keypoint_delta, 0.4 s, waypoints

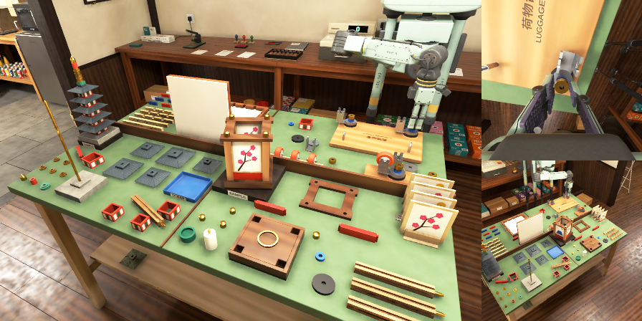R 639 568 1051, 0 100 0, 25 0 97, 27. Base. Camera 642, -3 56 83, 100 5 0

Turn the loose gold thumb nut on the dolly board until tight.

R500501500550499501451499499 B500500500
